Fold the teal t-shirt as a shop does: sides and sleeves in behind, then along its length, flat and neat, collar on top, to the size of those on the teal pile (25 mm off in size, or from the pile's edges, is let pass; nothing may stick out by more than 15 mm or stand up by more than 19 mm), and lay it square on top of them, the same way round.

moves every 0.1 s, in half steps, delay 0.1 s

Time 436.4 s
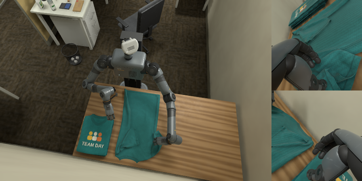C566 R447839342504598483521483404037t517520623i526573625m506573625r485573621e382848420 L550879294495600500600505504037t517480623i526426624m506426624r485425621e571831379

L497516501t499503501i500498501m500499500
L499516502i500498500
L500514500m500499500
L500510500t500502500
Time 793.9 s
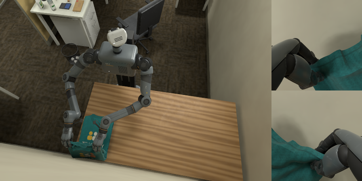C566 R374822281500581441491441419002t517539623i524557626m506558626r487550621e354807414 L425821272481581445519558579004t517466623i524446626m506446625r487451621e515808364

R504524525506500500500 L504524525504500499500
R506524525504500499500 L504524525504500499500
R504524525504500499500 L506524525505500498500
R504524525506500500500e491496518 L506524525505500498500
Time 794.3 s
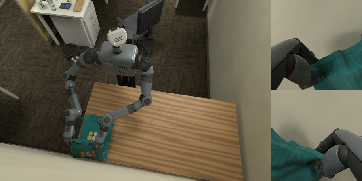C566 R375828286500583444491445417002t517539623i524557626m506558626r487550621e353808419 L426827277481583448520555581004t517466623i524446626m506446625r487451621e517811367

R506524525506498500500 L506524525504500499500
R504524525504498499500 L504522525504500499500
R506524525504500499500 L504524525507500498500
R504524525504500499500 L504524525
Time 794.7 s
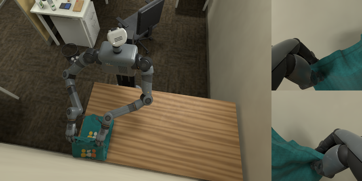C566 R376833292501585448492448415002t517539623i524557626m506558626r487550621e351808423 L427832283482585451521552583004t517466624i524446626m506446625r487451621e519814369

R504526525504500499500 L506524525504500499500e514508509
R506524525504500499500 L506524525504500499500
R506524525504500499500 L505524527505500498500
R504524525504500499500 L506524525505500498500
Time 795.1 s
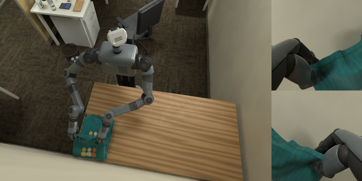C566 R378839297501587450491451413002t517539623i524557626m506558626r487550621e351810427 L428838288482587454521549585004t517466624i524446626m506446625r487451621e521816372

R503524527504500499500 L504522525
R503524527504500499500 L504524525504500499500
R504524525504500499500 L506524525
R504524525504500499500 L506522525503502499500
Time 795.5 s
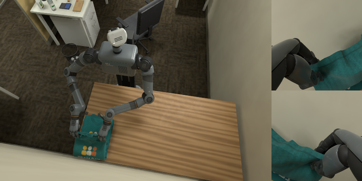C566 R378844303502588453491453412002t517539623i524557625m506558626r487550621e352811432 L429843294483589457522546586004t517466624i524446626m506446625r487451621e523818375

R506524525 L506524525503502499500
R506524525504498501500 L504524525504500499500
R504524525504498501500 L504526525
R503524527504500499500 L504522525503500499500e509506510
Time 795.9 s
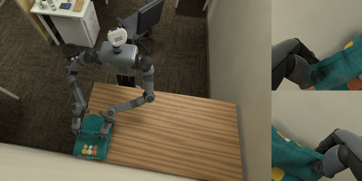C566 R379849308502590456492456411002t517539623i524557625m506558626r487550621e352813436 L430849300484590459522544587004t517466624i524446626m506446625r487451621e525821378

R506524525 L505524527503500497500e510506508
R506524525503500499500 L505524527504500499500
R504524525504500499500e500500519 L506524525504500499500
R503524527e500498517 L504524525
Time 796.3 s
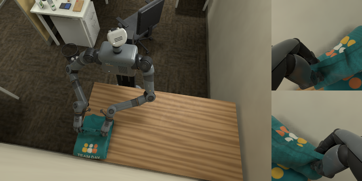C566 R380855314502591458491458410002t517539623i524557625m506558626r487550621e353814440 L431854305484591461523542588004t517466624i524446625m506446625r487451621e526823380

R504524525502500501500 L503524527503500499500
R505526527504500499500 L505524527
R506524525 L506522525503500499500
R506524525 L506524525503500499500
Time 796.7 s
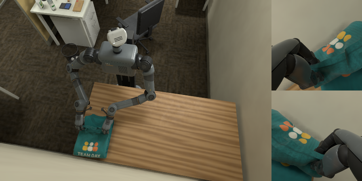C566 R381860320502592460491460409002t517539623i524557625m506558626r487550621e353815445 L432860311485592463523540589004t517466624i524446625m506446625r487451621e528825384

R504524525502500501500 L504524525504500499500
R502524524 L504522525
R503520520503498499500 L503518520
R502516518 L505516517
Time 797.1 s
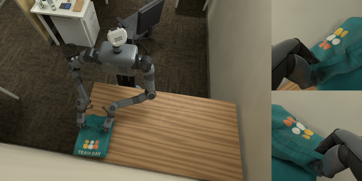C566 R382865325502592461492461408002t517539623i524557625m506558626r487550621e356816449 L432865316485592465523538589004t517466624i524446625m506446625r487451621e529826387

R502510513502500501500 L502510511503500499500
R502506507 L502506507
R501502503
hold
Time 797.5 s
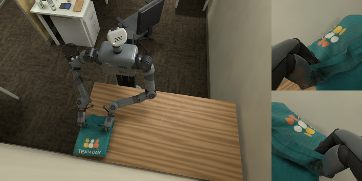C566 R383867327502592462492462408002t517539623i524557625m506558626r487550621e356817452 L433867318486593466524537590004t517466624i524446625m506446625r487451621e530827389

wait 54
R501502503 L501502503
L501502504
R500504506 L502504507
R501506509 L501506509
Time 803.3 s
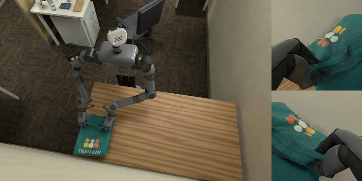C566 R383868327502592462492462408002t517539623i524557625m506558626r487550621e357817452 L433867319486593466524537590004t517466624i524446625m506446625r487451621e530827389

R502508511 L502508511499500502500
R504508514 L504508514
R503508516 L503506516e508500503
R503508516503500499500 L503506516
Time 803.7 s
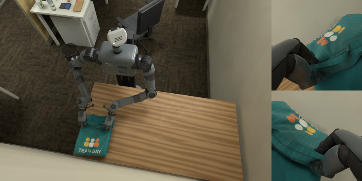C566 R383869330502592462492462408002t517539623i524556625m506558626r487550621e358818454 L433869321485593465523538590004t517466624i524446625m506446625r487451621e530828391

R503508516 L504506514
R501508515 L504506514
R502508518t505532484r500499500 L503506516
R502508518 L505506517
